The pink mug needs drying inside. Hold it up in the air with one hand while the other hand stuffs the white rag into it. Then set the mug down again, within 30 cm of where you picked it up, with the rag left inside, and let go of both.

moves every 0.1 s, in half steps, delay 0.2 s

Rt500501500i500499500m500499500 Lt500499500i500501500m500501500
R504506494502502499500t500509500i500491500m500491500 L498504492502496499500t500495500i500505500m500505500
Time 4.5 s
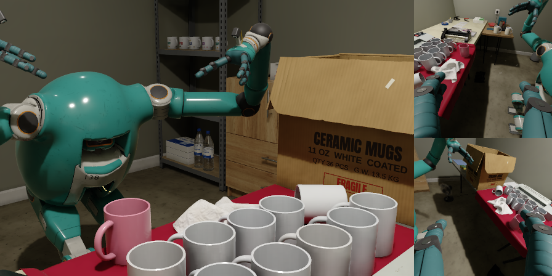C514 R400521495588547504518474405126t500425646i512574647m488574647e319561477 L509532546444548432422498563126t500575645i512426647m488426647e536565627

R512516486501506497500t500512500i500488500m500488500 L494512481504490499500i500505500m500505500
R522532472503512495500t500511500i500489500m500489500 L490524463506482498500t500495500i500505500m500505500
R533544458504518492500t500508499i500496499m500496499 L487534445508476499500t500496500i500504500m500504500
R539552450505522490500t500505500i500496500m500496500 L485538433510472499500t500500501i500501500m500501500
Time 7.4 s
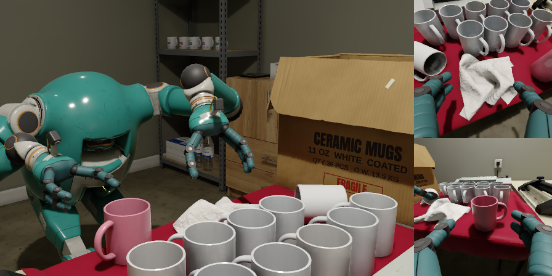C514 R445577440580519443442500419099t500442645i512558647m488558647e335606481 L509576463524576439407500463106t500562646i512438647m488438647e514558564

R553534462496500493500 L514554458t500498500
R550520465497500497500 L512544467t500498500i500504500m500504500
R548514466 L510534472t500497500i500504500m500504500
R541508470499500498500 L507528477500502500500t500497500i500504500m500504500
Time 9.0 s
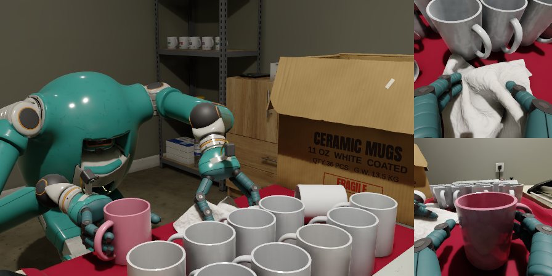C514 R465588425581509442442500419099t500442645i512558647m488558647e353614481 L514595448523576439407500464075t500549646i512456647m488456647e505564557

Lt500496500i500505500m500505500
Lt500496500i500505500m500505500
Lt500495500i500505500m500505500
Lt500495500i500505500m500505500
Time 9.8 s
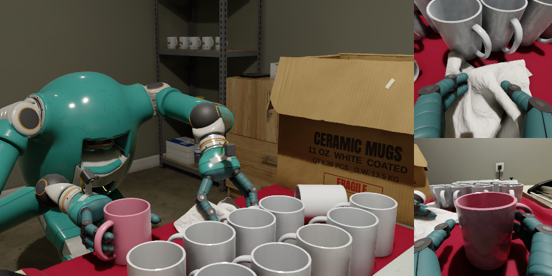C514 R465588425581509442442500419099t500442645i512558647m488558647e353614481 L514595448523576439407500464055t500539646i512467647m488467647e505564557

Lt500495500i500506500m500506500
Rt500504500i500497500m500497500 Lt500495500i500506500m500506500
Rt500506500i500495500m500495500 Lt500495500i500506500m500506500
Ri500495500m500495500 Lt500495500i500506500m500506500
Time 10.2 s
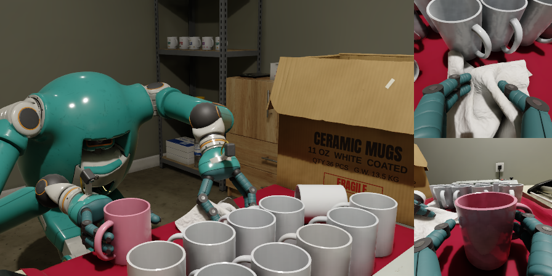C514 R465588425581509442442500419098t500442645i512557647m488557647e353614481 L514595448523576439407500464043t500534646i512473647m488472647e505564557

Ri500495500m500495500 Lt500495500i500506500m500506500
Ri500495500m500495500 Lt500495500i500506500m500506500
Ri500495500m500495500 Lt500495500i500506500m500506500
Rt500502500i500495500m500499500 Lt500495500i500506500m500506500
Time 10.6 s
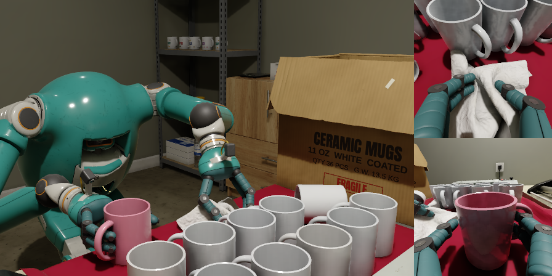C514 R465588425581509442442500419088t500447645i512552646m488552646e353614481 L514595448523576439407500464031t500528646i512480647m488479647e505564557

Rt500503500i500499500m500501500 Lt500495500i500506500m500506500
Rt500504500 Lt500495500i500506500m500506500
Rt500504500i500501500 Lt500495500i500506500m500506500
Lt500495500i500506500m500507500
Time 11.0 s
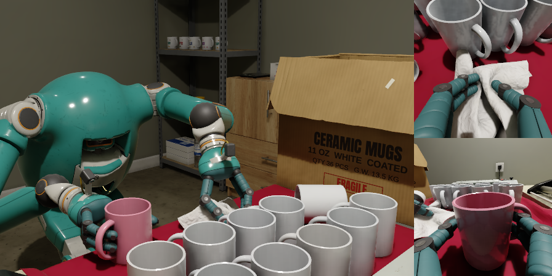C514 R465588425581509442442500419083t500449645i512549646m488551646e353614481 L514595448523576439407500464019t500522646i512487647m488485647e505564557

Rt500503500 Lt500495500i500506500m500507500
Lt500494500i500506500m500507500
Rt500502500 Lt500494500i500506499m500507499
Lt500494500i500506499m500507499
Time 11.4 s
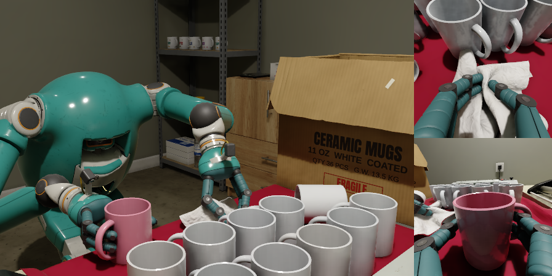C514 R465588425581509442442500419080t500453645i512550646m488551646e353614481 L514595448523576439407500464006t500516646i512493647m488492648e505564557

Rt500497500 Lt500494499
Rt500502500i500495500m500495500 Lt500493499
Rt500512499i500488500m500488500 Lt500494498i500505498m500505498
Rt500523497i500480499m500480499 Lt500485493i500513494m500512494
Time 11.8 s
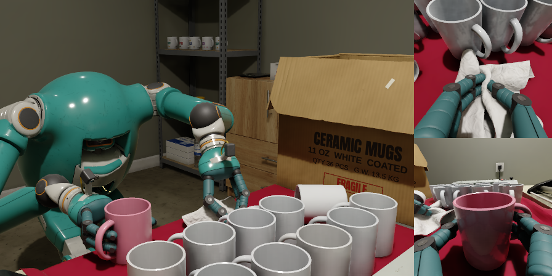C514 R465588425581509442442500419080t500453645i512550646m488551646e353614481 L514595448523576439407500464000t500512647i512496648m488497648e505564557

Rt500525496i500479499m500479499 Lt500476487i500520490m500520490
Rt500527495i500476497m500476498 Lt500473484i500523487m500522487
R503488501500498500500t500528494i500476497 L499486504
R503474503500494500500 L497466509
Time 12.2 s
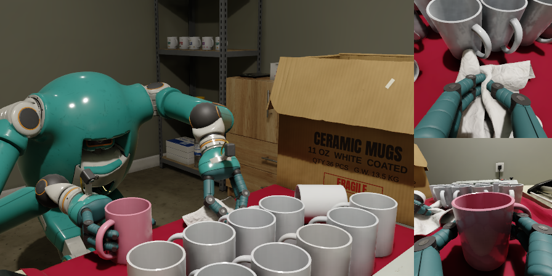C514 R465588425581509442442500419073t500456645i512546647m488547647e353614481 L514595448523576439407500464000t500511646i512497648m488498647e505564557

R504462505500490500500 L495438516m500521488
R504458505500490500500 L492418521
R506458506500490500500 L493406523500498500500
R509462508500488500500 L491404526
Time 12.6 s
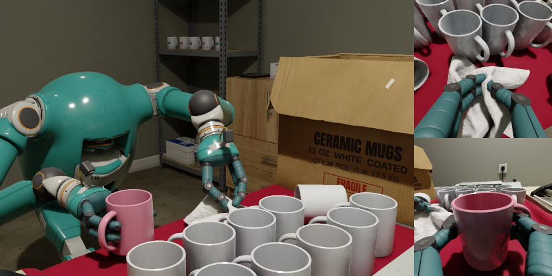C514 R466581426584509447446500416072t500457645i512546646m488546647e352608477 L513583451523576439407500464000t500511646i512497647m488498647e507558558

R512464511497488499500 L493402530
R515466514497488499500 L494402533502500499500
R526468523499486498500 L497404537504500501500
R536472535499484498500 L498406540507500502500e494448508
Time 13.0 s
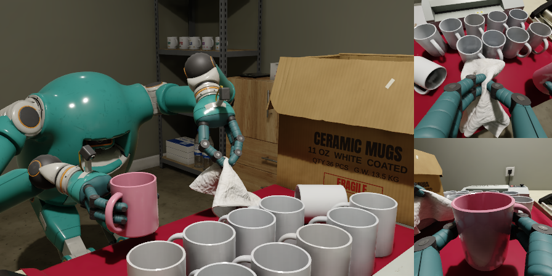C514 R468574428588508454454500411072t500457645i512546646m488546647e351601473 L511562457524576439407500463000t500511646i512497647m488498647e508547560

R549480549499482496500 L501408544508500504500e492450509
R564490562498480494500 L502408546508500504500
R570490568498480492500 L501406544507500502500
R571498570500478494500 L501418542507500502500
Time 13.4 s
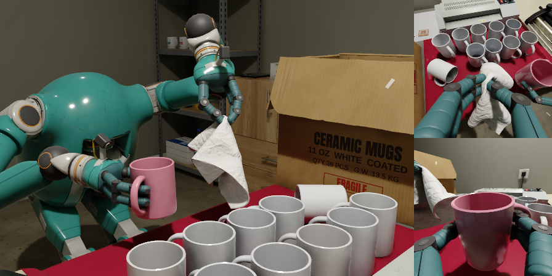C514 R479570438594505466466500406072t500457645i512546646m488546647e357599471 L511542466522579443407500464000t500511646i512497647m488498647e507535562

R572496567500478494500 L500432532504500501500
R570496568498478494500 L501452523504500501500
R570496568498480494500 L500476513
R570494568498480494500
